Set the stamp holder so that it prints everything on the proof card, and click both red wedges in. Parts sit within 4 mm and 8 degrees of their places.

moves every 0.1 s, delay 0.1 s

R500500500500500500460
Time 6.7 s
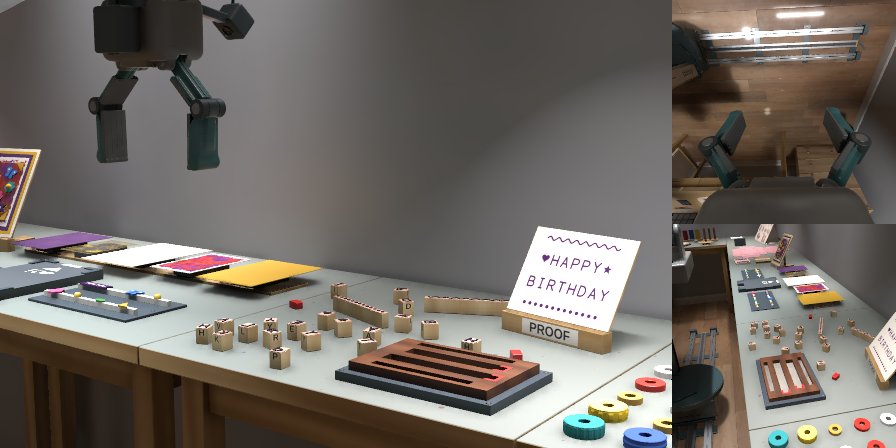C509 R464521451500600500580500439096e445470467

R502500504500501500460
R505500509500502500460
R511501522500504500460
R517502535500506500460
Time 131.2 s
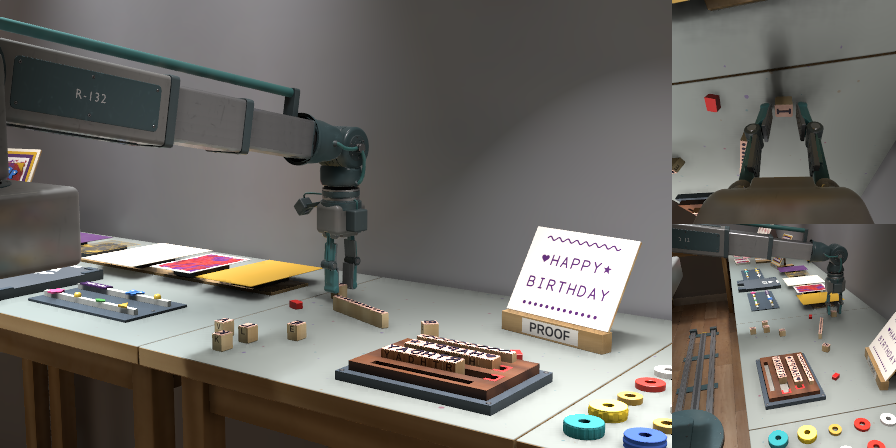C509 R500590660500600500568500573028e485529641

hold
hold
R500499500
R500493500500500500490
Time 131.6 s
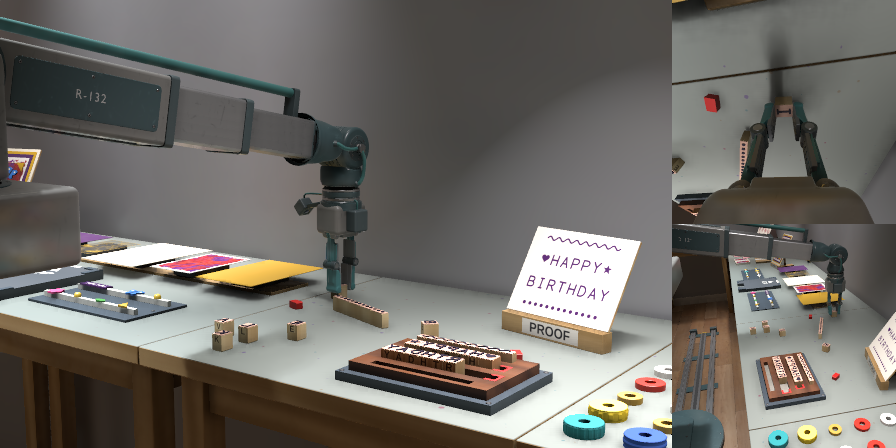C509 R500590660500600500568500573021e485529641

R500485500
R500476499
R501470495
R505473484
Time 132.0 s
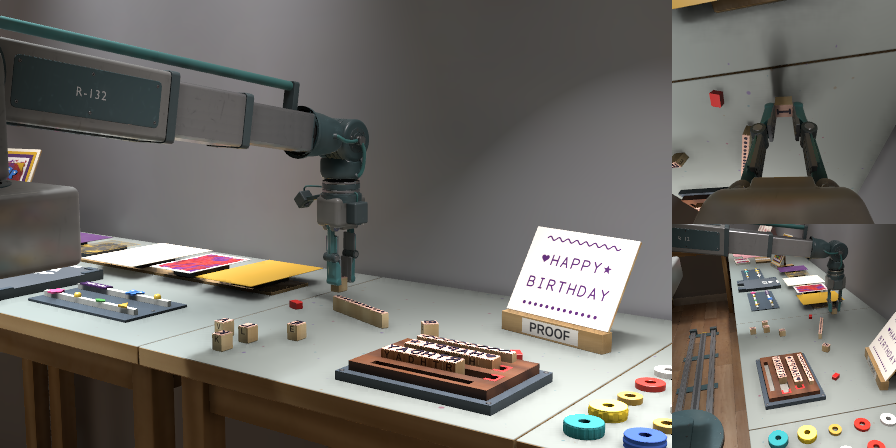C509 R500586660500600500568500573021e485525640

R509478472
R514488454499499500500
R519494441
R521499432500498500500
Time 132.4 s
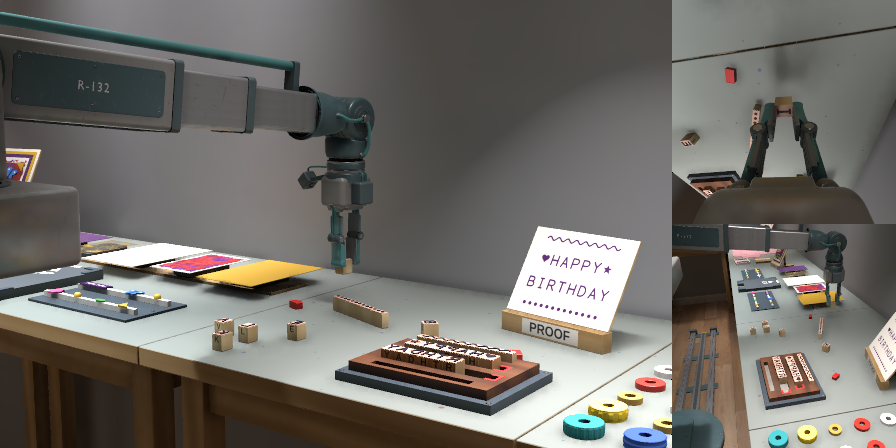C509 R503577651500600500568500573021e487518632

R523500428
R523500427500498499500
R523500426
R523500426499498499500
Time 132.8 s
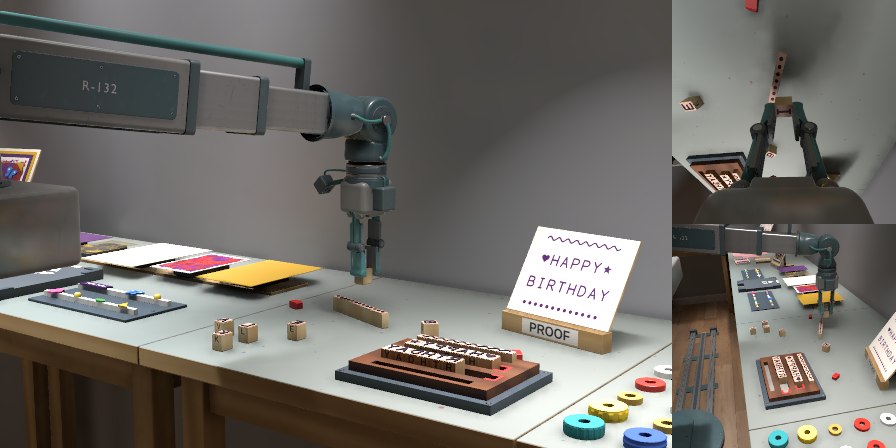C509 R511577626499600501566500575021e492517610

R523500426
R523500426499498500500
R523500426
R523500427499498500500
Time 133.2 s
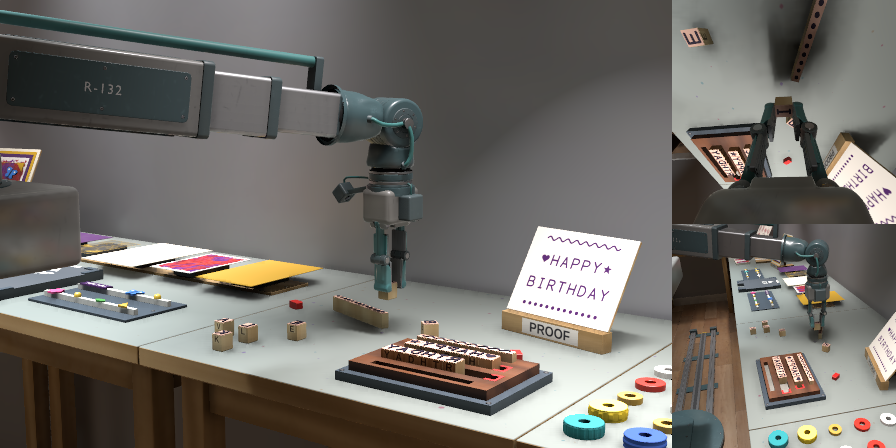C509 R520577600500600501565500576021e498517587

R523500427
R523500427499498500500
R523500426
R523500426500498500500
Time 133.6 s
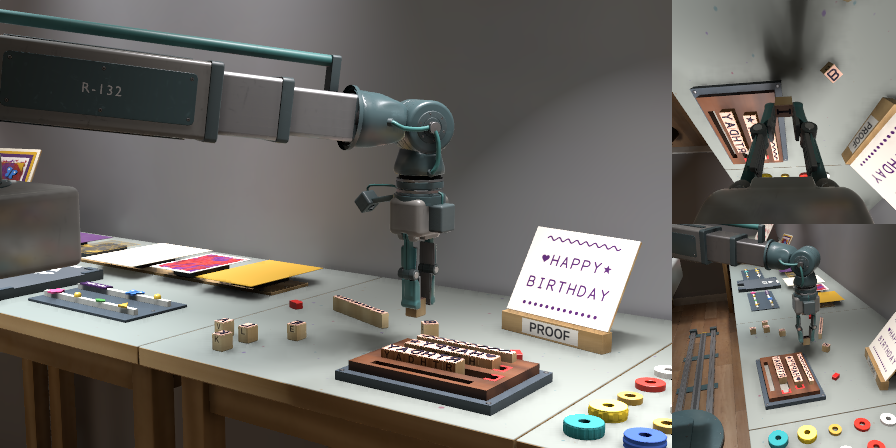C509 R528577574500600500563500577021e505517565

R523500427
R521501433
R518502441499499499500
R514506456
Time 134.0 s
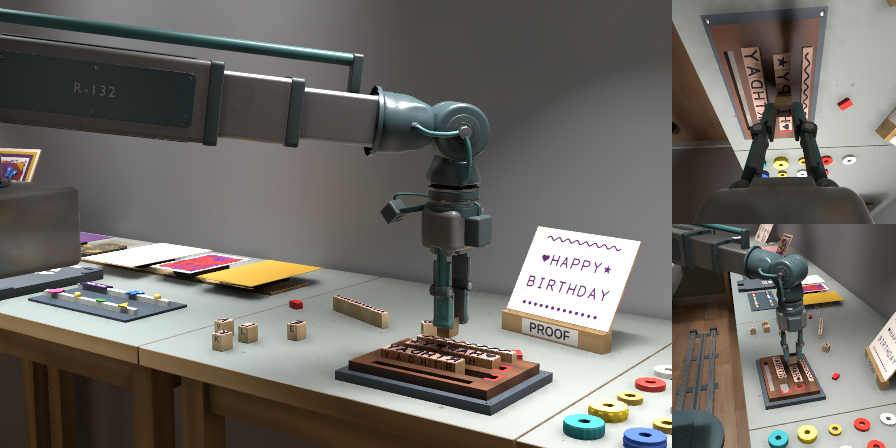C509 R536577548499600501562499579021e512517544

R509510471499499500500
R505512485
R502511494
R501508499
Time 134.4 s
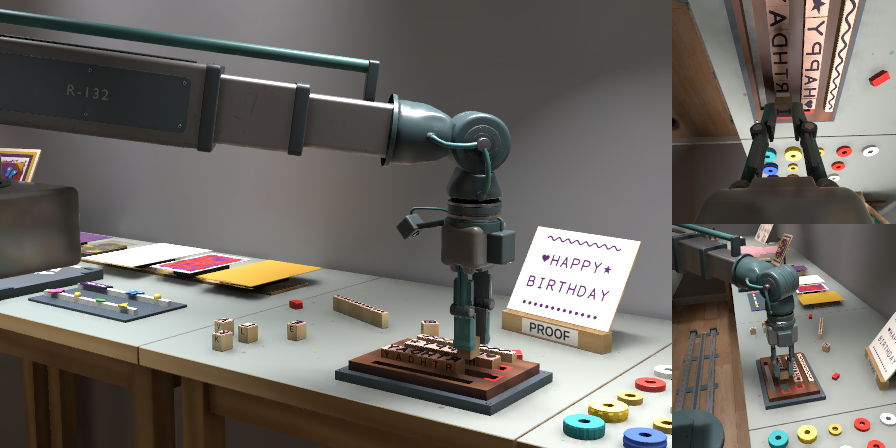C509 R540580536500600500561500579021e515520534

R500505500
hold
hold
hold
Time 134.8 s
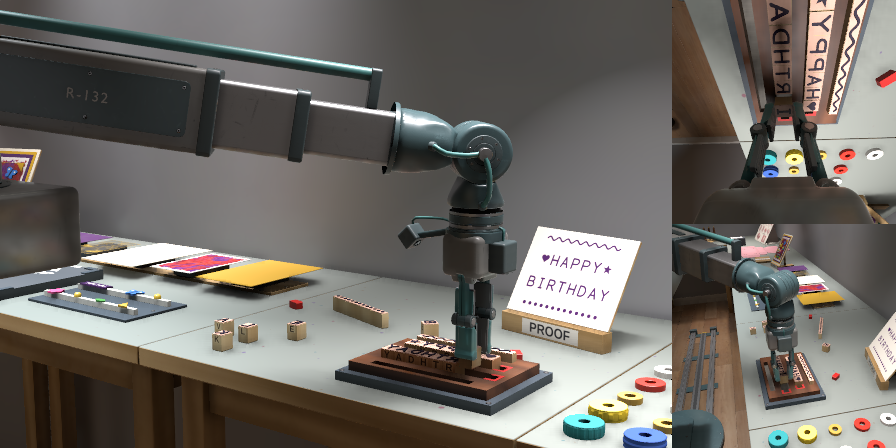C509 R540582535500600500561500579021e516521533

hold
R499502501
R498504502
R498506502
R499506501
R500507500
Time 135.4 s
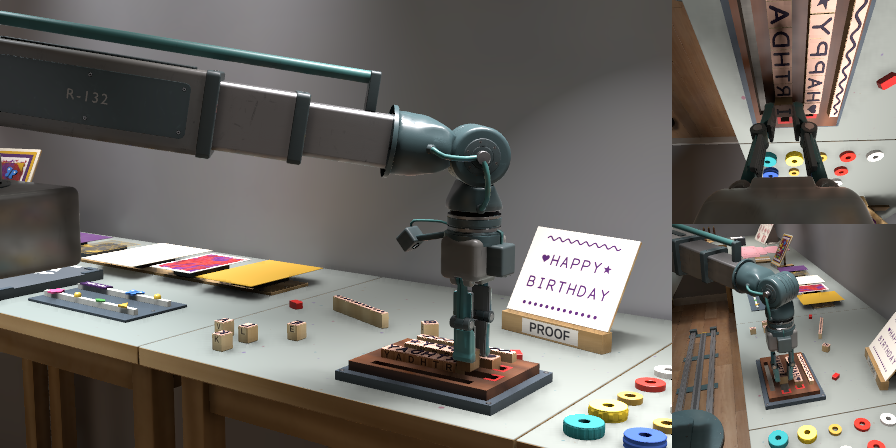C509 R540583536500600500561500579021e515522534

R500507500
R500507500
R500506500500500500510
R500504500500500500505
